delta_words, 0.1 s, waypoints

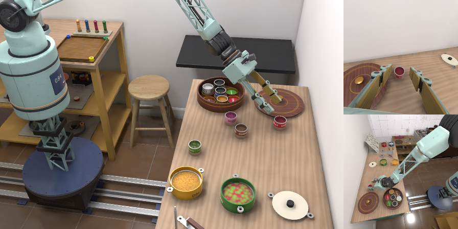R 382 934 1208, 64 62 -45, -57 0 -82, 68. Camera 1050, -3 63 78, 100 4 0

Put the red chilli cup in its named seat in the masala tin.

R right 17 down 17 near 11 ccw 3 tipright 1
